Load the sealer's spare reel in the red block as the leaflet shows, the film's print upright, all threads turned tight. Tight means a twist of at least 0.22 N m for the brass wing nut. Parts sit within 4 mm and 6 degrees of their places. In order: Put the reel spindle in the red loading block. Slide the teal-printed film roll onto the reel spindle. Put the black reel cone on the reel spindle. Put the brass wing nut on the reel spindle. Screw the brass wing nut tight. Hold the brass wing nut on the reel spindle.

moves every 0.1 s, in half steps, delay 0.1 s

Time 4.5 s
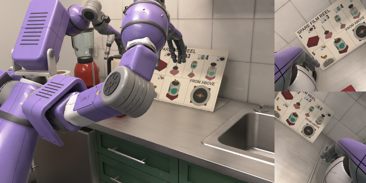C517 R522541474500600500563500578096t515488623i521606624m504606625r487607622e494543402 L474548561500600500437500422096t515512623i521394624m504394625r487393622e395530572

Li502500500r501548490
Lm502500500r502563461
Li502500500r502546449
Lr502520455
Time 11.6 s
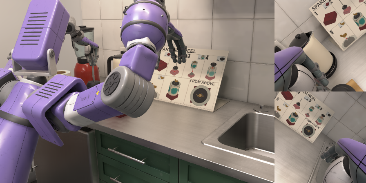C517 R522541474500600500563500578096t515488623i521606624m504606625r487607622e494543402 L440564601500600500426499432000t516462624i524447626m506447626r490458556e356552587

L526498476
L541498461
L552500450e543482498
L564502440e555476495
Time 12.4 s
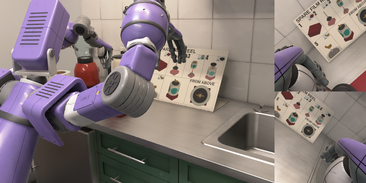C517 R522542474500600500563500578096t515488623i521606624m504606625r487607622e494543402 L461565581499600500426499432000t516462624i524447626m506447626r490458556e374546586

L559500444
L546498456
L536498467
L521498479
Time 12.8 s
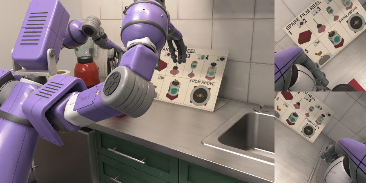C517 R522542474500600500563500578096t515488623i521606624m504606625r487607622e494543402 L472565571499600500426499432000t516462624i524447626m506447626r490458556e388543582

L510500491
hold
hold
hold
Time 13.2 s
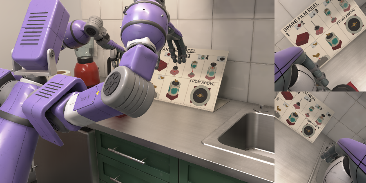C517 R522541474500600500563500578096t515488623i521606624m504606625r487607622e494543402 L474565569500600500426499432000t516462624i524447626m506447626r490458556e391542581

Lt501492497i498505498r500499500
hold
L498498501
hold
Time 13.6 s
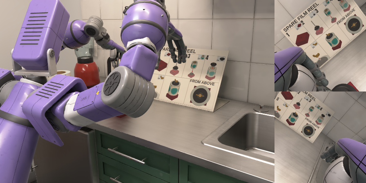C517 R522541474500600500563500578096t515488623i521606624m504606625r487607622e494543402 L474565569500600500426499432000t516463624i524448626m506447626r490457556e391542581

L496498501
L497500503
hold
hold
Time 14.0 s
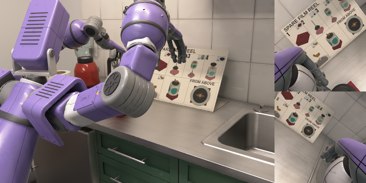C517 R522542474500600500563500578096t515488623i521606624m504606625r487607622e494543402 L474565569500600500426499432000t516463624i524448626m506447626r490457556e390542581

L498498501
hold
hold
hold
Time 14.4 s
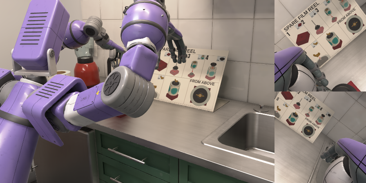C517 R522542474500600500563500578096t515488623i521606624m504606625r487607622e494543402 L474565569500600500426499432000t516463624i524448626m506447626r490457556e390542581

L500502500
L500506500
L499510498
L499510496
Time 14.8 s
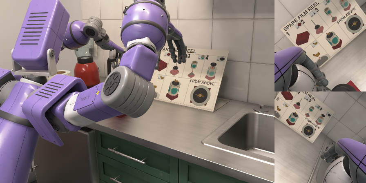C517 R522542474500600500563500578096t515488623i521606624m504606625r487607622e494543402 L474566569500600500426500432000t516463624i524448626m506447626r490457556e390543581

L498510494
L498508494
L498508494
L499512496
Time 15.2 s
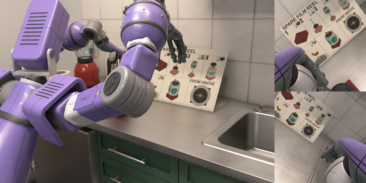C517 R522541474500600500563500578096t515488623i521606624m504606625r487607622e494543402 L473568568500600500426500432000t516463624i523448626m506447626r490457556e390544582

L500498500
hold
hold
hold
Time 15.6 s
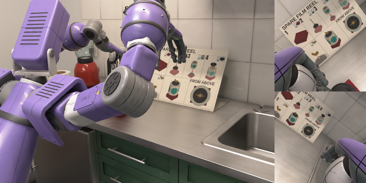C517 R522542474500600500563500578096t515488623i521606624m504606625r487607622e494543402 L473568568500600500426499432001t516463624i523448626m506447626r490457556e390544582

Li499504498
hold
L499498498
L499500498500494500500
L499500498500488500500
L499502498500484500500
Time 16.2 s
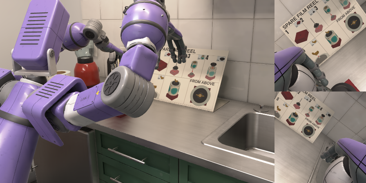C517 R522541474500600500563500578096t515488623i521606624m504606625r487607622e494543402 L473568568500600500428500431001t516463624i524448625m506447626r490457556e390543582

L500502500500484500500
L500502500500484500500
L502500499500484500500
hold
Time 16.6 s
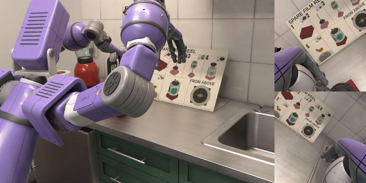C517 R522541474500600500563500578096t515488623i521606624m504606625r487607622e494543402 L473569568500600500436500423001t515463624i524448625m506447626r490457556e392542581

Lt501491498i499503499m499506497
hold
hold
L500502500
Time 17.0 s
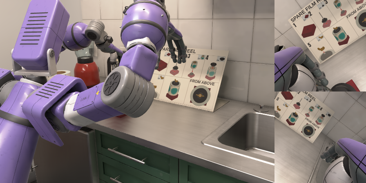C517 R522541474500600500563500578096t515488623i521606624m504606625r487607622e494543402 L473569568500600500439500421000t515462624i524447625m506447626r490457556e393542580

L500506500
L498510501
L498512501
L500512500
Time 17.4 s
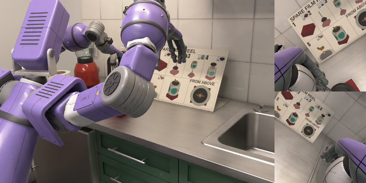C517 R522542474500600500563500578096t515488623i521606624m504606625r487607622e494543402 L473570568500600500439500421000t515462624i524447626m505447626r490457556e392542580

L500510500
L500510500
L500512500
L500512500
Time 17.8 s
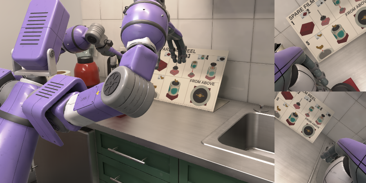C517 R522541474500600500563500578096t515488623i521606624m504606625r487607622e494543402 L473573568500600500439500421000t515462624i524447626m505447625r490457556e392544581

L500512500
L500508500
L500498500
hold
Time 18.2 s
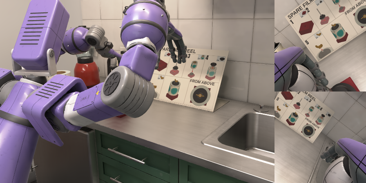C517 R522541474500600500563500578096t515488623i521606624m504606625r487607622e494543402 L473574568500600500439500421000t515462624i524447626m505448625r490457556e392545581

hold
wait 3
L500498500t501492497i499505498m500504498
Lt501495498i499502499m500502499r500500501
Lt500502499i500495500m501495500r500501505
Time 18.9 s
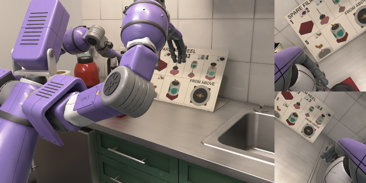C517 R522542474500600500563500578096t515488623i521606624m504606625r487607622e494543402 L473574568500600500439500421000t515462624i524447626m505448625r490457556e392544581

Lt500508500i502488501m501488500r500502508
L500496500t500510501i501489500m501488500r500501507
Lt500509501i500491500m500490500r500501505
Li499496499m500496500r500501503
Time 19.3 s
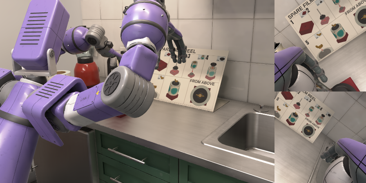C517 R522541474500600500563500578096t515488623i521606624m504606625r487607622e494543402 L473574568500600500439500421015t515468624i525438626m506438625r490459563e392544581

Lt500501500i499499500
hold
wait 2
L498502501
hold
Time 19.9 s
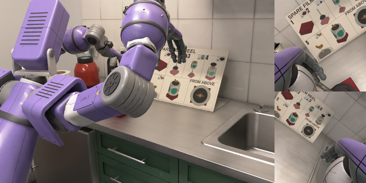C517 R522541474500600500563500578096t515488623i521606624m504606625r487607622e494543402 L473573568500600500439500421023t515472625i524434626m506434625r490460566e392544581

hold
hold
L500476500t500502500i500499500m500499500
L500450500i500498500
